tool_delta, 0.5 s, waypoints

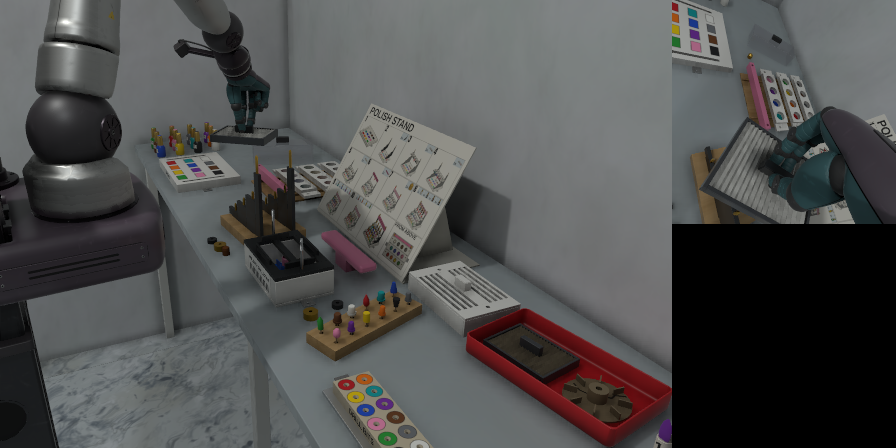R -196 334 1291, 0 100 1, 24 -1 97, 5, tips 15 36 124, 23 56 126, 6 56 125, -10 43 56, -22 42 51. Base. Camera 599, 0 40 92, 100 -1 0

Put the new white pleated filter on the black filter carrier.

R395375497501500571495t501515495i499492497m499492496r500500500l501499501 B500500500
